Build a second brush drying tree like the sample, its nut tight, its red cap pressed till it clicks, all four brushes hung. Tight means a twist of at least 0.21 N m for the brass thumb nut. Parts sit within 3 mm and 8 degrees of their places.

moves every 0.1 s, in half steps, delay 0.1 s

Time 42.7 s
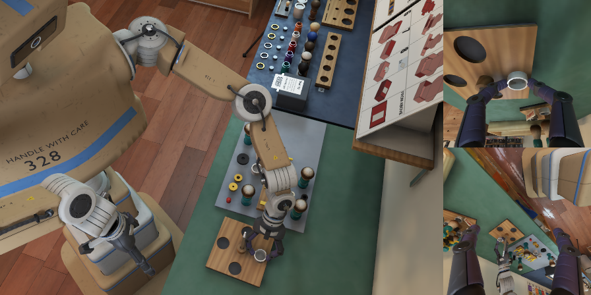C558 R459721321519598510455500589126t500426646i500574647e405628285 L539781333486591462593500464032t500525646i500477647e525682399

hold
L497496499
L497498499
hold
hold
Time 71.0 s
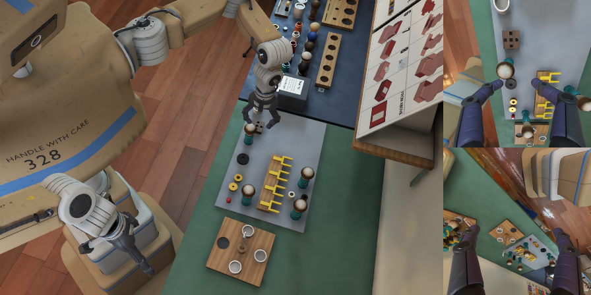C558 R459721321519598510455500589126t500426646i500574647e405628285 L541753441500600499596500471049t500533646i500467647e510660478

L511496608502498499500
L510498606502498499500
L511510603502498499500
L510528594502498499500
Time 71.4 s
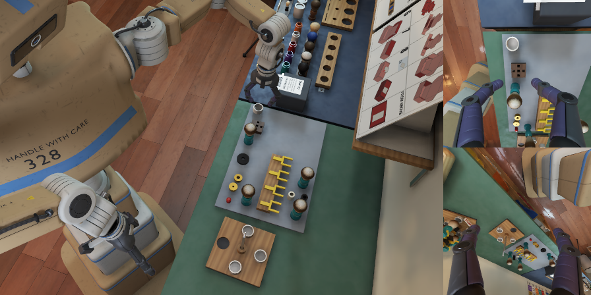C558 R459721321519598510455500589126t500426646i500574647e405628285 L544754465499600499596500473049t500533646i500467647e501659485

L508552569
L504570545501498497500
L502562521
L499542506
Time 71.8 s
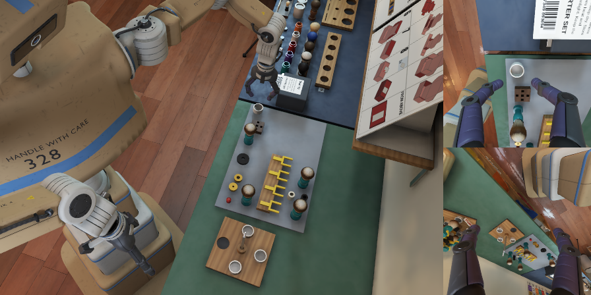C558 R459721321519598510455500589126t500426646i500574647e405628285 L545769476500600500597500474049t500533646i500467647e504661483

L497518499
L497504499
hold
hold
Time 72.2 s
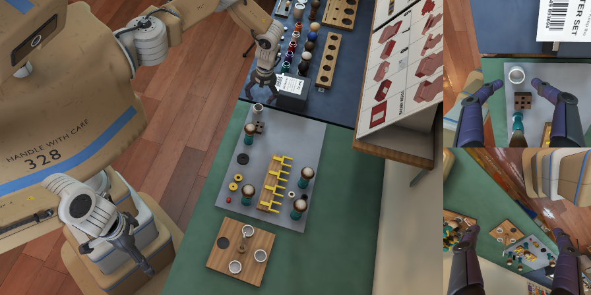C558 R459721321519598510455500589126t500426646i500574647e405628285 L545771476500600500597500474049t500533646i500467647e505661482

hold
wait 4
L496512498e519496485
L495528496e533496473
L495530496e534504472
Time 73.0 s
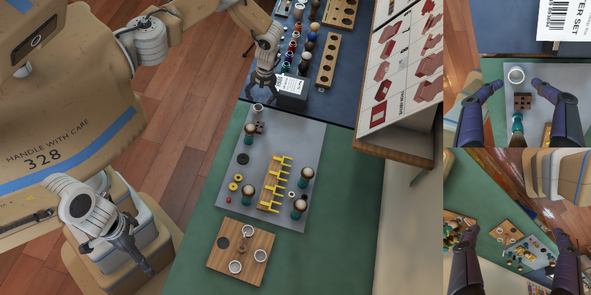C558 R459721321519598510455500589126t500426646i500574647e405628285 L545773476500600500597500474049t500533646i500467647e509661479

L496528498500500500500e529504471
L496522501e528506474
L496516501
L497508499
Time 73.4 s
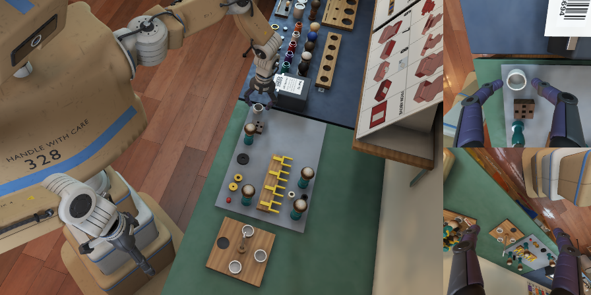C558 R459721321519598510455500589126t500426646i500574647e405628285 L545779476500600500597500474049t500533646i500467647e514662474

hold
hold
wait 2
Lt500495500i500506500
hold
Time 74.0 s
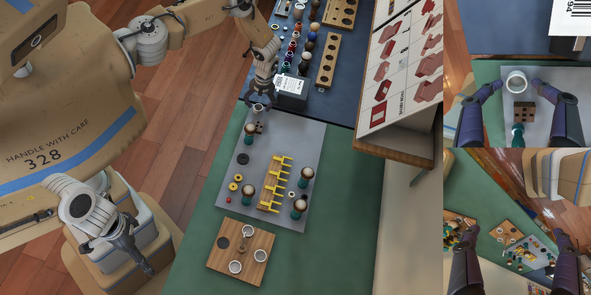C558 R459721321519598510455500589126t500426646i500574647e405628285 L545781476500600500597500474049t500533646i500467647e514662474

Lt500495500i500506500
Lt500495500i500506500
Lt500495500i500506500
Lt500495500i500506500
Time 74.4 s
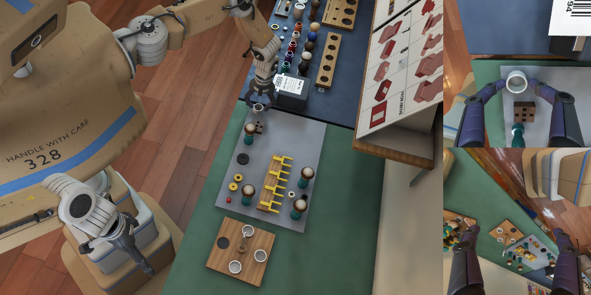C558 R459721321519598510455500589126t500426646i500574647e405628285 L545781476500600500597500474035t500527646i500475647e514662474

Lt500498499i500504498
Lt500495498i500509497
Lt500492497i500514495
Lt500491498
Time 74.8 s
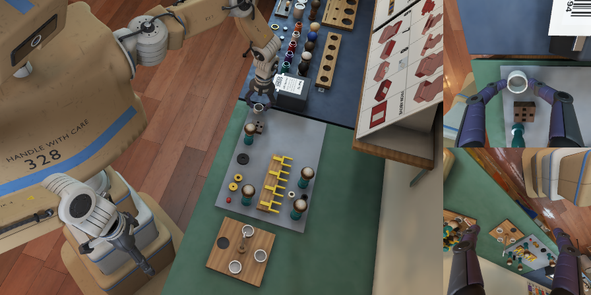C558 R459721321519598510455500589126t500426646i500574647e405628285 L545781476500600500597500474033t500526646i500476646e514662474

Lt500491498
hold
hold
L496474501
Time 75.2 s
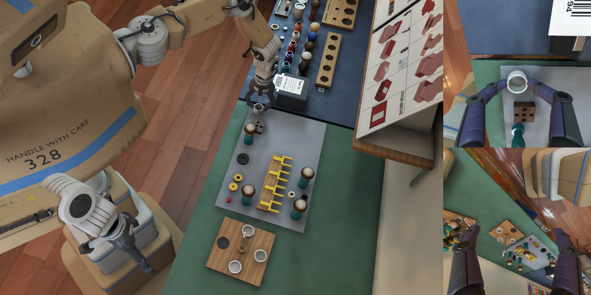C558 R459721321519598510455500589126t500426646i500574647e405628285 L545780476500600500597500474032t500525646i500477646e514662474

L496450501
L496426501
L498408497
L497402485498496501500
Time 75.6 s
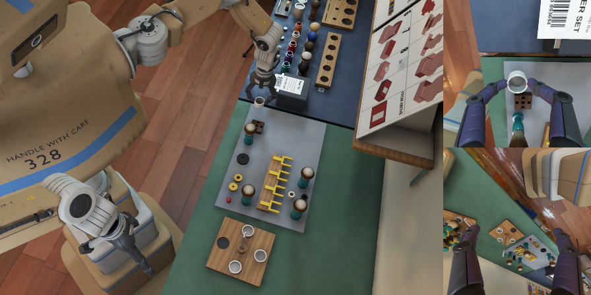C558 R459721321519598510455500589126t500426646i500574647e405628285 L545766475501600500597499474032t500525646i500477646e505657483

L497404471498490501500
L499426443500482500500
L500450416499476498500
L499474400499470498500
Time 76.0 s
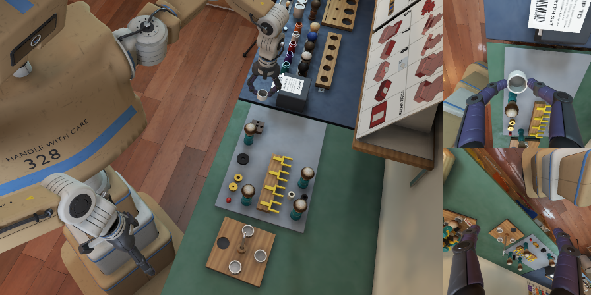C558 R459721321519598510455500589126t500426646i500574647e405628285 L546750463502600499599498486032t500525646i500477646e501654485

L495490395499468498500
L491494393496468498500
L489496397496468498500
L485496395496468498500
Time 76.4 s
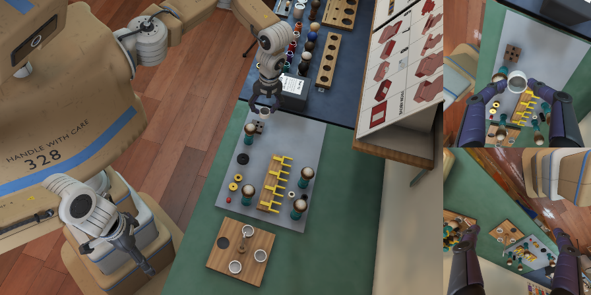C558 R459721321519598510455500589126t500426646i500574647e405628285 L545749437505600499599495514032t500525646i500477646e510656478

L483494394496466498500
L479494396496466498500
L478496397496468498500
L474496400494468499500
